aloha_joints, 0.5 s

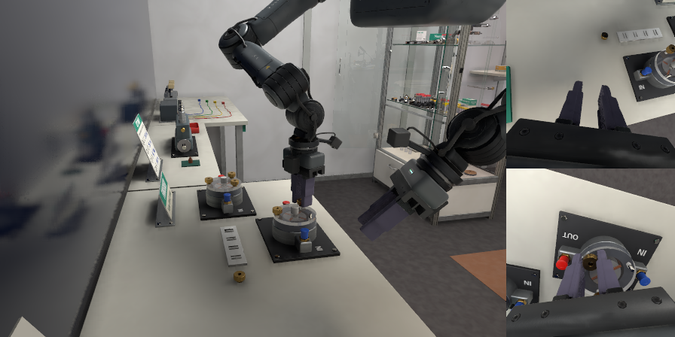R joints 54 14 -101 98 -75 -37 163, 278 -20 932, -1 0 -100, -16 99 0, 22. L joints 24 80 -87 125 9 -22 -125, 331 263 1006, 55 -38 -74, -58 -82 -1, 26. Torso joints 639. Base. Camera 742 681 1299, -41 -85 -33, -90 43 -1
[0.426, 1.402, -1.525, 2.186, 0.162, -0.382, -2.188, 0.27, 0.947, 0.247, -1.756, 1.715, -1.312, -0.640, 2.846, 0.23, 0.639, 0.000, 0.000, 0.000]

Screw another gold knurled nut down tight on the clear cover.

[0.427, 1.400, -1.525, 2.183, 0.162, -0.381, -2.188, 0.27, 0.787, 0.269, -1.553, 1.682, -1.435, -0.764, 3.010, 0.39, 0.640, 0.000, 0.000, 0.000]
